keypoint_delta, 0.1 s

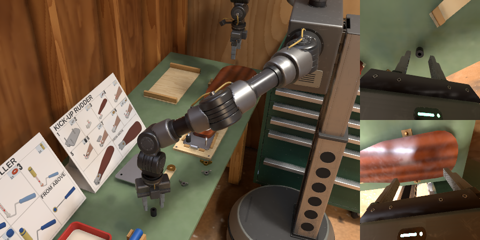R 283 921 1832, 0 100 0, 33 0 95, 110. L -87 1075 963, 0 100 0, 97 0 25, 46. Base. Camera 1124, 0 59 81, 100 0 0

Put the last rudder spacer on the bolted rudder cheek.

R500500500500500500500500500 L500503500 B500500500
